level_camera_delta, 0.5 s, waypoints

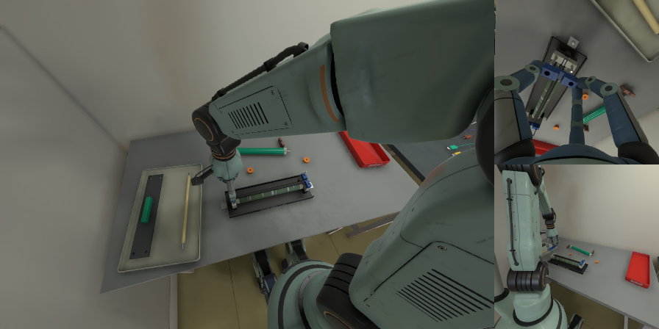R -57 466 250, -1 100 0, -24 0 97, 36, tips 0 -62 147, 7 5 146, -6 5 146. Base. Head -14 56. Camera 591, 0 83 56, 100 0 0

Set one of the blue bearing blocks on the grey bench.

R502501527500500500485t500514500i496492496m504493497 B500500500 E501497
